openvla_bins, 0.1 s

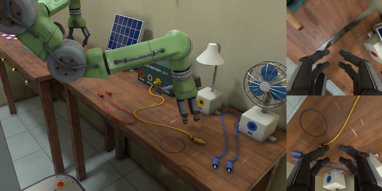R 154 67 832, 23 84 50, -8 -49 87, 23, tips 19 -20 146, 18 20 147, -18 20 146, -18 -20 146. L -336 -274 1309, 1 85 52, 100 -2 3, 24, tips 18 20 147, 18 -20 147, -18 -20 147, -18 20 146. Base. Camera 522, 2 -88 -47

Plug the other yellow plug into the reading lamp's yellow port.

127 133 123 131 148 149 48 128 128 128 128 128 128 128 128 128 128 128 128 128 128 128 128 128 128 49 128 128 128 128 128 128 128 128 128 128 128 128 128 128 128
